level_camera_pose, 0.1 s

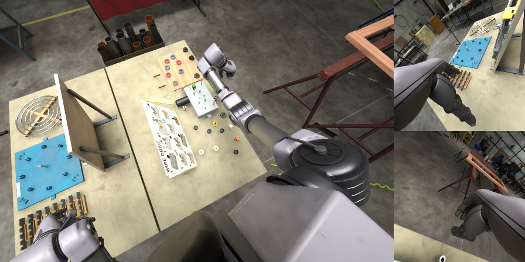R 175 666 588, 0 100 1, 94 0 34, 25, tips 15 27 124, 22 66 125, 5 67 125, -11 40 66, -27 38 59. L -441 554 -147, 0 100 0, 99 0 -17, 96, tips 15 12 123, 26 -105 124, 5 -106 125, -16 -106 122, -40 -102 103. Base. Camera 842, 0 95 32, 100 0 0
R544667397500600501594500534025t500500500i500500500m500500500r500500500l500500500 L390639213500600500599500483096t500500500i500500500m500500500r500500500l500500500 B500500500

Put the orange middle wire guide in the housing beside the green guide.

R544667396500600501594500535026t500499500i500502500m500502500r500500499
